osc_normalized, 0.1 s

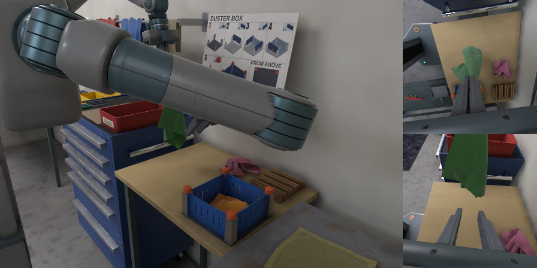R 512 -21 1064, -2 71 -71, 100 2 -2, 36. L 493 130 1238, 3 -20 -98, 99 13 0, 2. Base. Camera -32 -847 1428, 54 77 -36, 82 -57 1

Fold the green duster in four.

[-0.001, 0.007, -0.014, 0.017, -0.005, 0.028, 0.44, 0.000, 0.000, 0.000, 0.000, 0.000, 0.000, 1.00, 0.000, 0.000, 0.000]
